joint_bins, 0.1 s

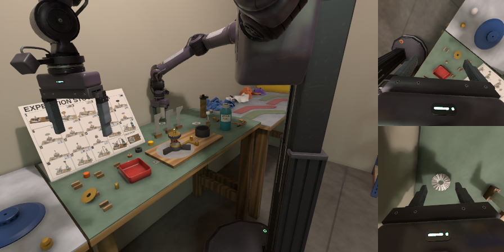R joints 81 37 -119 47 -58 17 27, 580 -402 43, 0 0 -100, -99 17 0, 67. L joints 127 62 -128 101 -83 15 34, 468 366 281, 0 0 -100, 100 1 0, 110. Torso joints 830. Base. Camera 150 704 434, 21 -91 -36, -98 -21 -4

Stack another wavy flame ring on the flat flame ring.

126 127 128 126 129 129 128 156 128 128 128 128 128 128 128 255 128 128 128 128
